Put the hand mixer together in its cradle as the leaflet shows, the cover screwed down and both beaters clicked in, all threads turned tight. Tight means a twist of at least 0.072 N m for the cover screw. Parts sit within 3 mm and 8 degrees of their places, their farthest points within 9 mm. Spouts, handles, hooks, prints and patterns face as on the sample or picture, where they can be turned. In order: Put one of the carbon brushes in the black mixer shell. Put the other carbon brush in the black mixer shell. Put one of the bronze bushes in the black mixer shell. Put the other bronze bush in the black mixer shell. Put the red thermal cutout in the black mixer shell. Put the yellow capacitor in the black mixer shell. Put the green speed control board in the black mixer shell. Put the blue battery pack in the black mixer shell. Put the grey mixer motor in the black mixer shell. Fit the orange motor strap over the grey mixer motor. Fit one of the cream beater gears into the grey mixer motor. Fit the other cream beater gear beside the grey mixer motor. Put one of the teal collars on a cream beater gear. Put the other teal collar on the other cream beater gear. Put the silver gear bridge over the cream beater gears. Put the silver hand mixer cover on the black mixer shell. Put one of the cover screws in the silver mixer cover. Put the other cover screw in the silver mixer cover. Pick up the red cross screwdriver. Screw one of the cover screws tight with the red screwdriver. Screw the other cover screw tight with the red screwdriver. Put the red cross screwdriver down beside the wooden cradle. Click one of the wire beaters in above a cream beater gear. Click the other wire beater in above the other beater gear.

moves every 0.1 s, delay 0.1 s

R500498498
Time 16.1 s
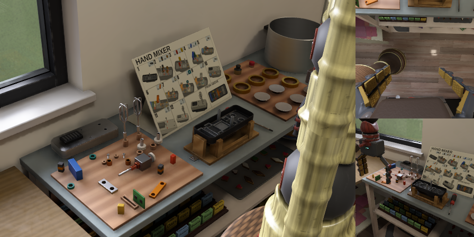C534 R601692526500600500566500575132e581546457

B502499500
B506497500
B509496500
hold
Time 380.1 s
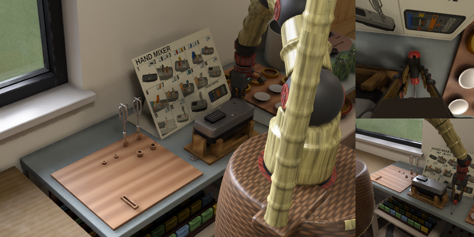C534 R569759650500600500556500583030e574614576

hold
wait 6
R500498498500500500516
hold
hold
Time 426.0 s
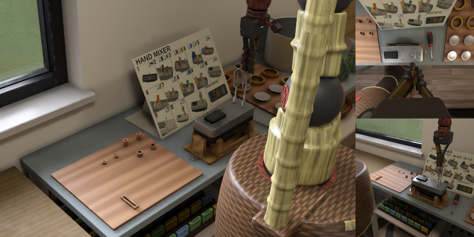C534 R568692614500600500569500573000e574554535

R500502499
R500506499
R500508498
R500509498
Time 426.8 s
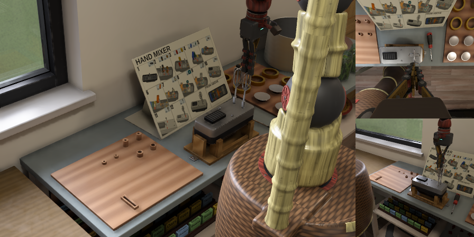C534 R568694615500600502569499573000e574555537

R500508496498500500540
R501500496498500500540
R501486497499500500540
R503472495500500500540
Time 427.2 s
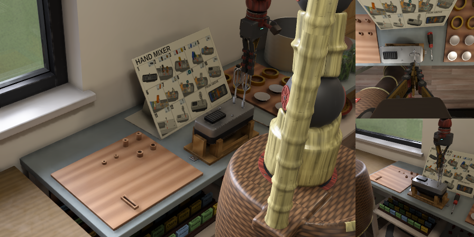C534 R568693615500600500569500573000e574554536

R512465486500500500540
R520469476500500500540
R523477474500500500540
R522484477500500500540
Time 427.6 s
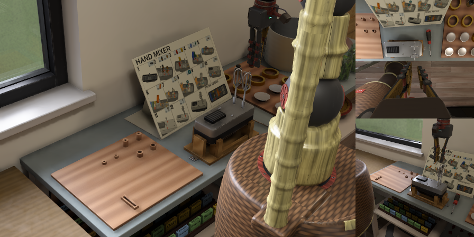C534 R575681607500600501569500573025e577546524

R516491483499500500540
R511494489499500500536
R505497493
hold
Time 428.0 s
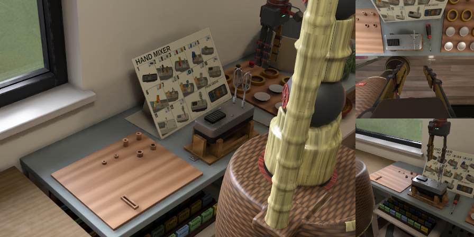C534 R580678602499600500569500573061e579544520

hold
hold
hold
hold
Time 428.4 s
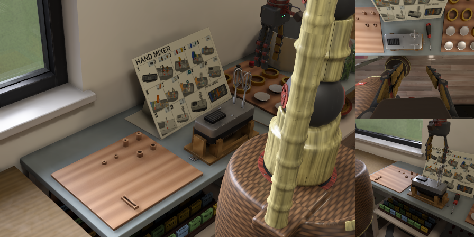C534 R580678602500600500569500573070e579544520

R500498499
hold
hold
hold
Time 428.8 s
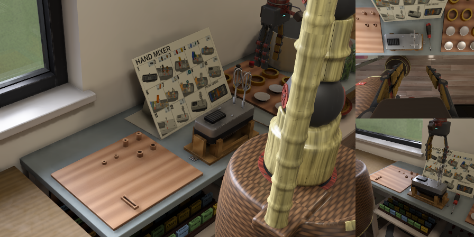C534 R580678602500600500569500573070e579544520

hold
hold
hold
hold
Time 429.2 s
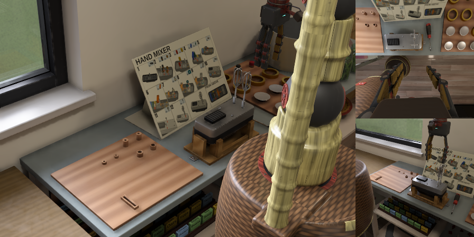C534 R580678602500600500569500573070e579544520

done
